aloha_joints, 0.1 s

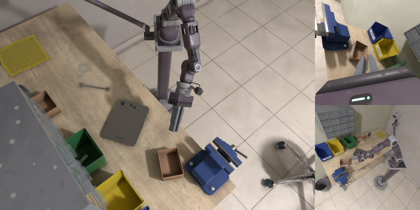R joints -4 34 7 100 75 -26 61, 678 -23 174, 78 -26 -57, 31 -63 71, 14. Camera 1073 -124 1092, -48 4 -87, 5 100 2
[-0.067, 0.597, 0.119, 1.753, 1.301, -0.456, 1.061, 0.12]

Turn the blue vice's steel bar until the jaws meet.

[-0.186, 0.611, 0.125, 1.759, 1.306, -0.541, 0.956, 0.09]
